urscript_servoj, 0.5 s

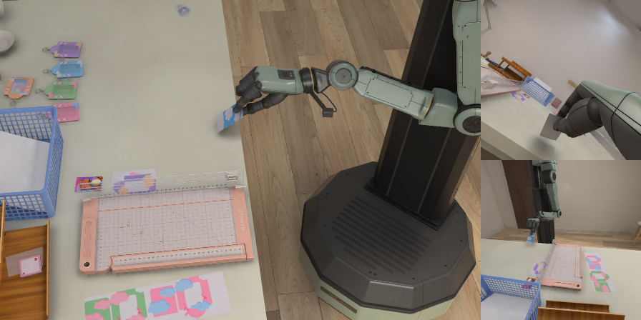R joints 62 -23 129 37 -30 -36, 370 -348 84, 50 -50 -71, 50 -50 71, 0, tips 19 48 149, 22 66 151, 8 53 87, -13 49 77. Torso joints 518. Camera 1242 337 1173, -51 -40 -76, -63 78 1
servoj([1.0844, -0.4067, 2.2529, 0.6511, -0.5151, -0.6296])
rq_move(255)
set_thumb([0.019, 0.048, 0.149])
set_index([0.022, 0.066, 0.151])
set_middle([0.008, 0.053, 0.087])
set_ring([-0.013, 0.049, 0.077])
set_torso([0.518])

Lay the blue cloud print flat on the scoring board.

servoj([1.0713, -0.3608, 2.3146, 0.5341, -0.5968, -0.4963])
set_thumb([0.020, 0.056, 0.147])
set_index([0.023, 0.057, 0.148])
set_middle([0.008, 0.053, 0.081])
set_ring([-0.013, 0.049, 0.072])
